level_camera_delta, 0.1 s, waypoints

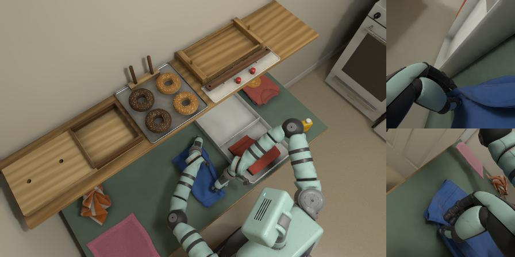R 124 1451 391, 0 100 0, -88 0 -48, 10, tips 13 28 104, 18 51 105, 4 51 105. L 12 1450 636, -15 92 35, -28 30 -91, 11, tips 12 -28 104, 18 -51 105, 3 -52 105. Base. Camera 1473, -1 89 45, 100 1 0

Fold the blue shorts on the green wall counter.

R503500503500499500509t500494500i500506500m500505500 L503499504500501500509t500506500i500496501m500495501 B500500500
